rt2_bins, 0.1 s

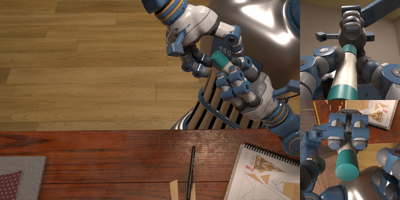R 461 98 1060, -32 70 -64, 27 -58 -77, 58, tips 0 -41 116, 15 40 118, -15 40 117. L 450 133 1034, 32 -69 64, -91 -42 0, 10, tips 0 18 115, 16 -15 117, -16 -15 117. Camera 868 327 1501, -43 -44 -79, -72 70 0

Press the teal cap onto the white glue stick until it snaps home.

0 125 135 121 128 128 128 125 128 128 128 128 128 128 128 128 128 128 128 128 128 128 128 255 128 128 128 128 128 128 128 128 128
